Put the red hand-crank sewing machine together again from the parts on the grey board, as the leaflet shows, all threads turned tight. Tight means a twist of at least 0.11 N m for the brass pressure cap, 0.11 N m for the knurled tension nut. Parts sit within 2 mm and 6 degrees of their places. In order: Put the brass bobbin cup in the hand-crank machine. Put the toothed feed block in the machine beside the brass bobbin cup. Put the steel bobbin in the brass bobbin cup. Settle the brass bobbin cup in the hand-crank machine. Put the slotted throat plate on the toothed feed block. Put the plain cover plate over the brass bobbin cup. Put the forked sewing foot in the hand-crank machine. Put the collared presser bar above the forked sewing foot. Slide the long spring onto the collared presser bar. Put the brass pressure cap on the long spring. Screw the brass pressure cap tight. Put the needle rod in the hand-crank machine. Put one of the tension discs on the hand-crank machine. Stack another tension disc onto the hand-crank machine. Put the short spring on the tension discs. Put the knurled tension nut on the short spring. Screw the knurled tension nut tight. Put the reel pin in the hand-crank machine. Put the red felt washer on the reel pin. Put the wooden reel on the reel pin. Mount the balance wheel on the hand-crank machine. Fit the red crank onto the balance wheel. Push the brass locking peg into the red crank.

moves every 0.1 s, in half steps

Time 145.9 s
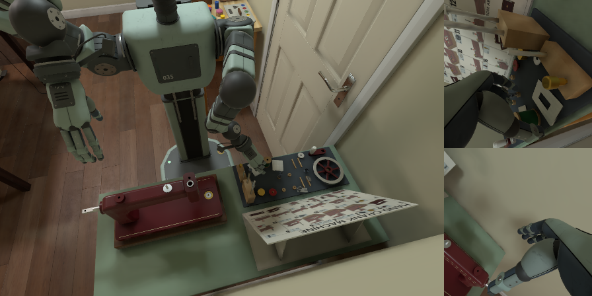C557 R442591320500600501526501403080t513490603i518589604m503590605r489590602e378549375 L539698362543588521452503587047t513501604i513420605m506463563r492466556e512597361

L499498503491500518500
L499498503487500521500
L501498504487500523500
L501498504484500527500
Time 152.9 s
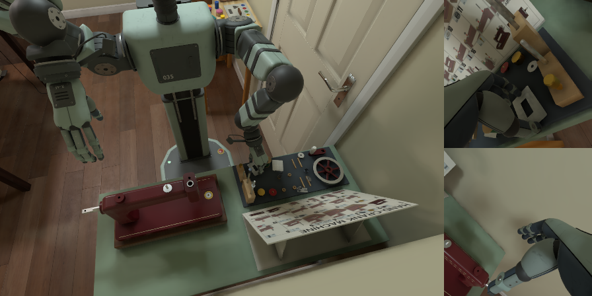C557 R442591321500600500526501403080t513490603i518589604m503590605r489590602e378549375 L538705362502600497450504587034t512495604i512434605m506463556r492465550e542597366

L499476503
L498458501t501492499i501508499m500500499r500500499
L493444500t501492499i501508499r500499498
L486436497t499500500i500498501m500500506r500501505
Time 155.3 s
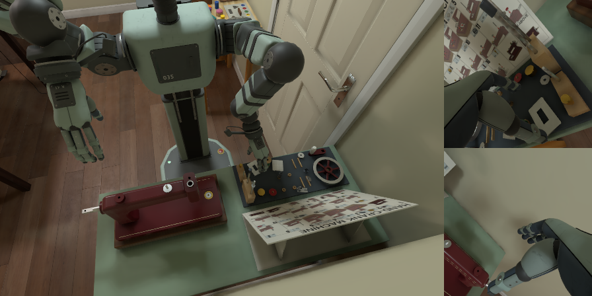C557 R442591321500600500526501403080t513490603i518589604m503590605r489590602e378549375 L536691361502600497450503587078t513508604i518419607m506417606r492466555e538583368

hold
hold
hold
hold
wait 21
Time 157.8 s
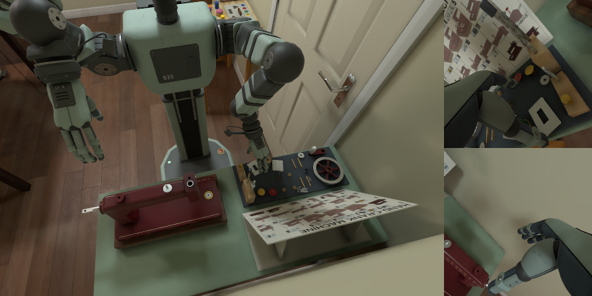C557 R442591321500600500526501403080t513490603i518589604m503590605r489590602e378549375 L536691361502600497450503587081t512511603i519414605m505410606r492466555e538583368

L509500503502506503500t500494502i501500500m500501500
L517498503499512506500t500490502i500503500m500505500
L521494503497516507500t500487502i500506500m500508500e625486583
L519494507498518508500t500487500i500508499m500510499e613490593
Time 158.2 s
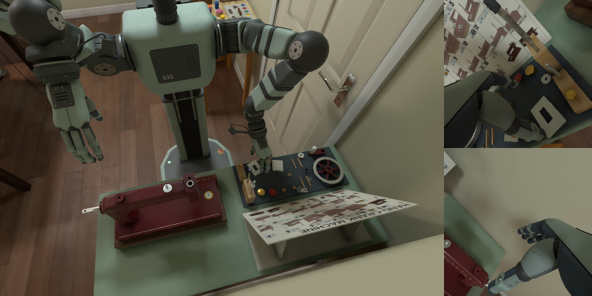C557 R442591320500600501526501403080t513490603i518589604m503590605r489590602e378549375 L539691362499600498457502590073t513502605i520418607m505415606r492466555e557581379

L516492506499522510500t500490500i500506499m500511500e600498599
L516490506498528511500t500492500i500506499m500511500e590504606
L519490507497532514500t500496500i500504500m500511500e575510606
L519494511497532514500t500497500i500504500m500505500
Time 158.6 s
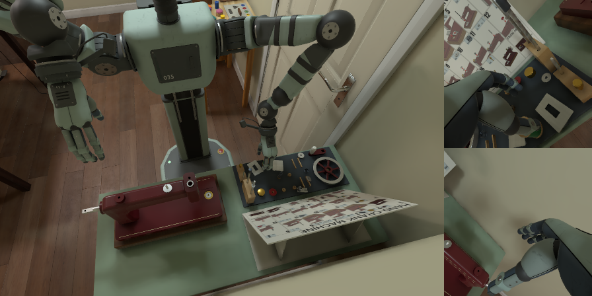C557 R442591321500600500526501403080t513490603i518589604m503590605r489590602e378549375 L543690363490599498475499597051t513491605i520426605m505428605r492466555e576581401

L519498511497532514500i500505500m500504500
L519504511499532513500
L518508512498528511500t500497500i500501500m500502500
L515510512497524509500t500501500i500501500
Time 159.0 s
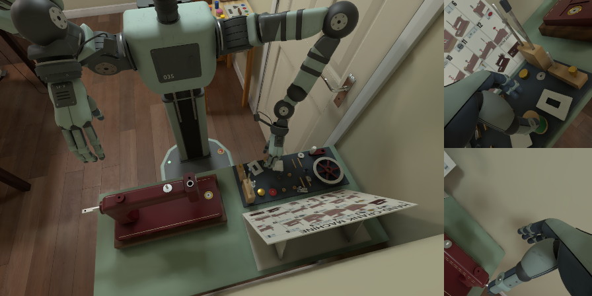C557 R442591321500600500526501403080t513490603i518589604m503590605r489590602e378549375 L547690365480598500498500600046t513490605i520431605m505432605r492466555e582583414

L513510508498520508500t500499500i500501500m500502500
L512508507500516507500t500501500m500500499
L509506506501510504500m500499500
L503504505m500499500
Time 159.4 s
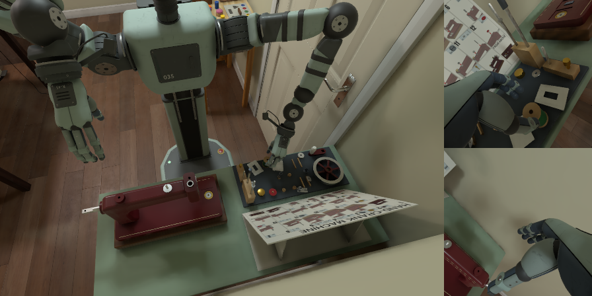C557 R442591321500600500526501403080t513490603i518589604m503590605r489590602e378549375 L549692367475597502511501599045t513490605i519431605m505432605r492466555e583585416

hold
hold
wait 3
L497498499
hold
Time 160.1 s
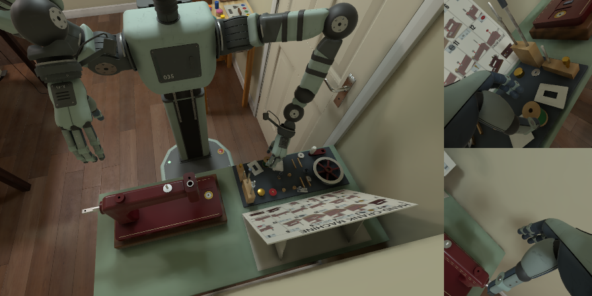C557 R442591321500600500526501403080t513490603i518589604m503590605r489590602e378549375 L550693367475597502511501599046t513490605i519431605m505432605r492466555e583585416

hold
L499510506
L498522508
L499526506
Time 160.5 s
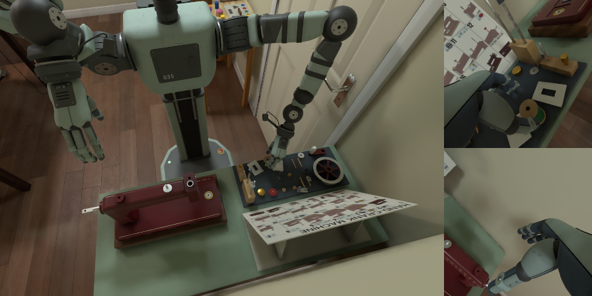C557 R442591321500600500526501403080t513490603i518589604m503590605r489590602e378549375 L549695367475597502511500599046t513490605i519431605m505432605r492466555e584588416

L498524501
L498520501
L499516503
L498508501
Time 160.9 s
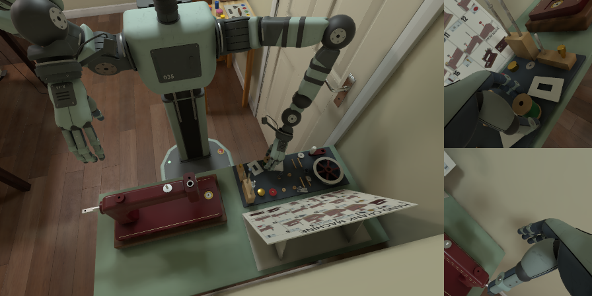C557 R442591321500600500526501403080t513490603i518589604m503590605r489590602e378549375 L550700367475597502511500599046t513490605i519431605m505432605r492466555e585592414

hold
hold
Lt500499500i500502500m500502500
Lt500495500i500505500m500505500
hold
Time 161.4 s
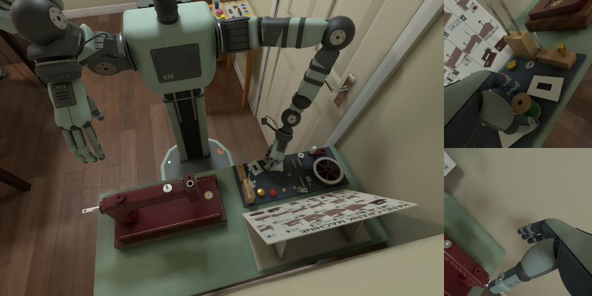C557 R442591321500600500526501403080t513490603i518589604m503590605r489590602e378549375 L549701367475597502511500599041t513488605i519434605m505435605r492466555e585593414

Li500505500m500505500
Lt500496500i500505500m500505500
Lt500495500i500505500m500505500
Li500505500m500505500
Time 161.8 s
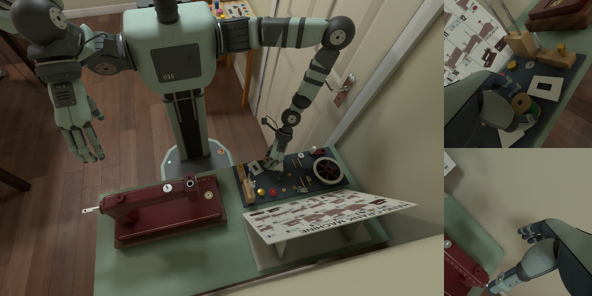C557 R442591321500600500526501403080t513490603i518589604m503590605r489590602e378549375 L549701367475597502511500599030t513483605i519440605m505441605r492466555e585593414

Lt500495500i500505500m500505500
Lt500499500i500505500m500503500
Lm500499500
Lt500494498i500502499m500502499
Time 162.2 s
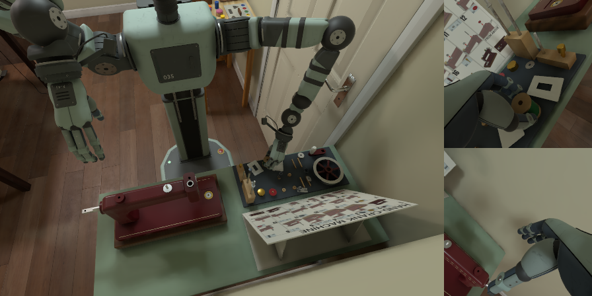C557 R442591321500600500526501403080t513490603i518589604m503590605r489590602e378549375 L549701367475597502511501599028t513483605i520444606m505442606r492466555e585593414

L499500503t501488498i500503499m500504499r500500498
Lm500504499
Lt501490498m500504499r500500497
Li499504499
Lt500491498r500500498
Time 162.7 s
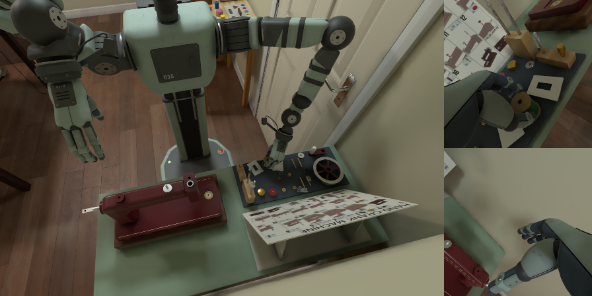C557 R442591321500600500526500403080t513490603i518589604m503590605r489590602e378549375 L549701368475597502511501599025t513480605i520443606m505442605r492466552e585593414

Li499505499m500505498r500500498
L498496501
L498486501t501491498r500500498
L500474500t501490498r500500498
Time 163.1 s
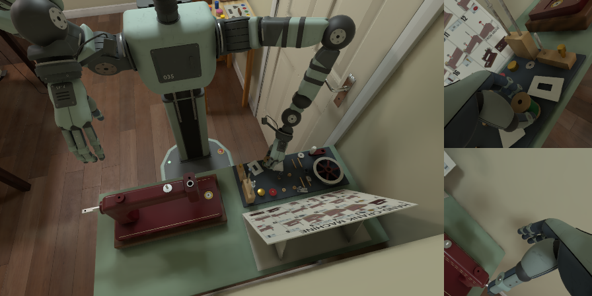C557 R442591321500600500526501403080t513490603i518589604m503590605r489590602e378549375 L549700367475597502511500599025t513481605i520443606m506442605r492466550e585592414

L511458498
L522448493r500499498
L535444484
L545444475t501489498
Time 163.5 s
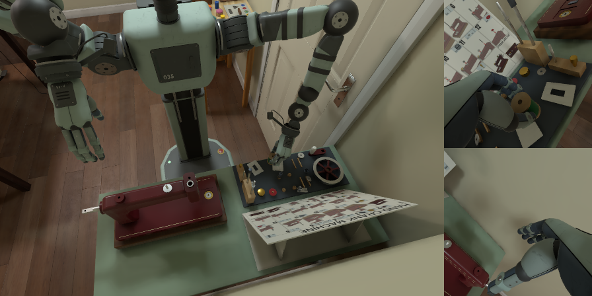C557 R442591321500600500526500403080t513490603i518589604m503590605r489590602e378549375 L554689365475597502510501599025t513481605i520443606m506443605r492465548e582581417

L554454462r500499499
L557472452i499506498
L554492447500502500500
L547508447t501488497m500506498r499499500
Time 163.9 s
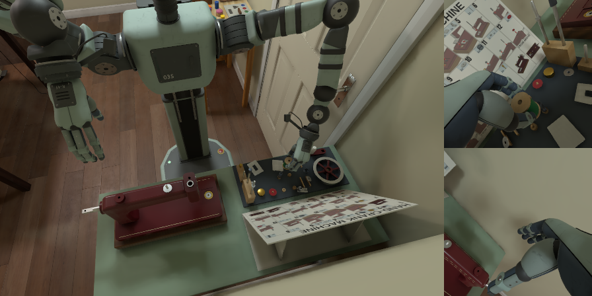C557 R442591321500600500526501403080t513490603i518589604m503590605r489590602e378549375 L567683355475597502511500599025t513481605i520443605m506443605r492465547e580578415

L532522455
L516534466
L500544478
L487546492e504544478
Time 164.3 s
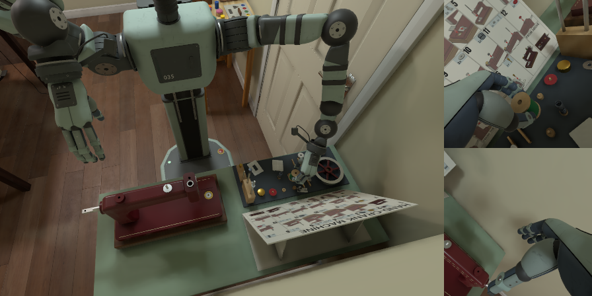C557 R442591321500600500526501403080t513490603i518589604m503590605r489590602e378549375 L571690347475597503512500599025t513480605i520443605m506443605r491464547e581586408

L483542499e502538482
L483532504e501528487
L488516503
hold
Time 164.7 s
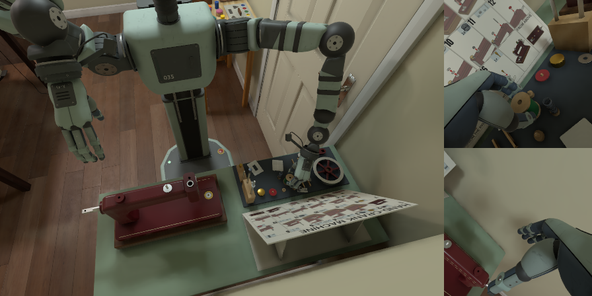C557 R442591321500600500526501403080t513490603i518589604m503590605r489590602e378549375 L568698347475597503511500599025t513480605i520443605m506443605r491464547e581592405

hold
hold
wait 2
L499502503501500497500
L501504502499500496500
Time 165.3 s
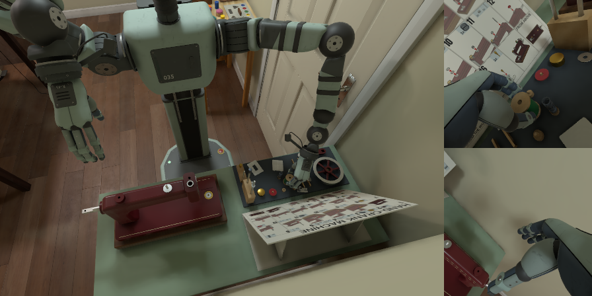C557 R442591321500600500526501403080t513490603i518589604m503590605r489590602e378549375 L569698347476597503511500599025t513480605i520443605m506443605r491464547e581592405

L499506503
L499506503499500498500
L499506503
L498504501499500498500
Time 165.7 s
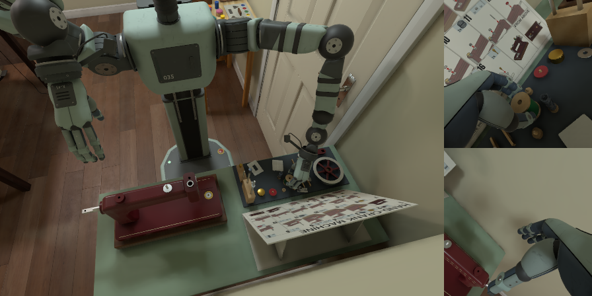C557 R442591321500600500526501403080t513490603i518589604m503590605r489590602e378549375 L569700347477597502511501599025t513480605i520443605m506443605r491464547e581593405

L498504501
L498502501
L498502501
hold
L498498501
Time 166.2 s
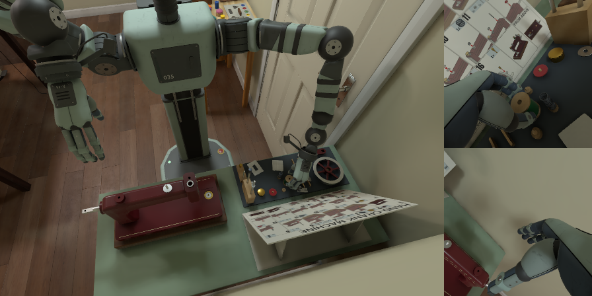C557 R442591321500600500526500403080t513490603i518589604m503590605r489590602e378549375 L569701347478597502511501599025t513481604i520443605m506443605r491464547e581594404

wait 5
Lt501490498i500505499m499505499
Lt500496499i500502499m500502499
Lt500501500i500499500m500499500
hold
Li500499500m500499500
L498498504t500501500i500499500m500499500
Lt500502500i500497500m500497500
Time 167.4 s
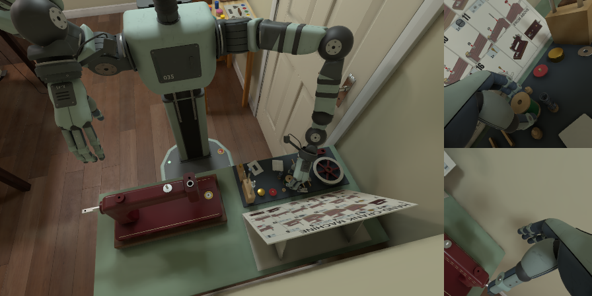C557 R442591321500600500526501403080t513490603i518589604m503590605r489590602e378549375 L569701347478597502511501599029t513482605i520441605m506441605r491464547e581594404

Lt500505500i500495500m500494500r500501502
Lt500504500i500495500r500501504
Lt500502500r500501504
Lm500499500r501501505
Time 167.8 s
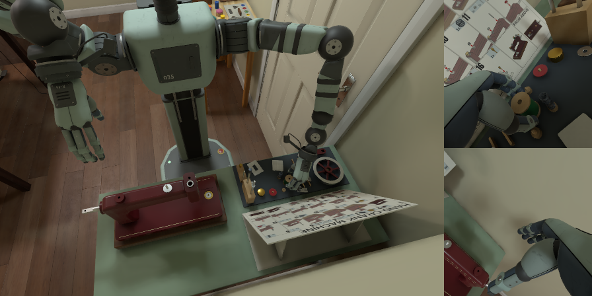C557 R442591321500600500526501403080t513490603i518589604m503590605r489590602e378549375 L569701347478597502511501599038t513486605i520436605m506435605r491465550e581594404

L498490501r501501504
L498478501r500501504
L498466501
L498460501r500500501
